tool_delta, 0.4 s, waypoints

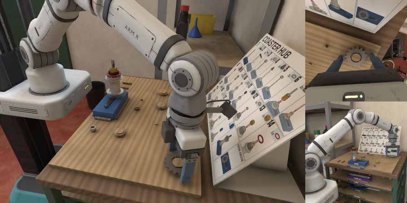R 75 350 304, 0 100 0, 20 0 -98, 84. Camera 1241, 2 52 85, 100 -4 0

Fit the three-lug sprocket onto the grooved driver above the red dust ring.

R500500500500500500479
